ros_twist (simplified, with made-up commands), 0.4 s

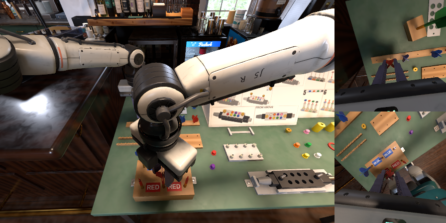R 295 16 987, 0 0 -100, -67 -74 0, 36. L 580 120 920, 0 0 -100, 5 -100 0, 24. Base. Camera 152 2 1351, 72 1 -69, 2 -100 0

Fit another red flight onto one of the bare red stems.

right_twist: {linear: {x: 0.000, y: 0.000, z: 0.020}, angular: {x: 0.00, y: 0.00, z: 0.00}}
right_gripper: {position: 0.036}
left_twist: {linear: {x: -0.017, y: -0.001, z: 0.017}, angular: {x: 0.00, y: 0.00, z: 0.00}}
left_gripper: {position: 0.000}
cmd_vel: {linear: {x: 0.000, y: 0.000}, angular: {z: 0.000}}
